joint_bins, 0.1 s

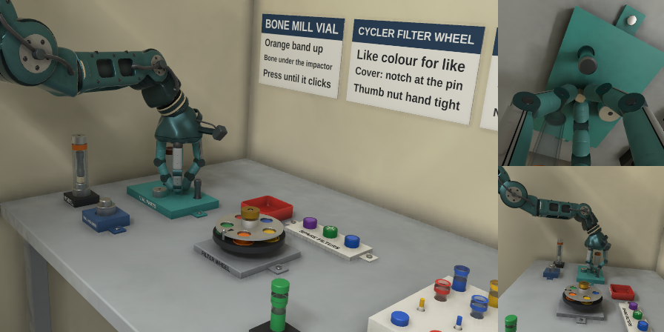R joints 5 37 51 -18 -52 -150, 635 -75 884, 0 0 -100, -88 47 0, 10, tips 0 -14 153, 11 7 154, -11 6 154. Torso joints 775. Camera -219 -657 1230, 86 43 -28, 46 -89 5

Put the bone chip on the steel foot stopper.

128 124 141 130 119 125 0 128 130 127 125 126 126 130 126 126 128
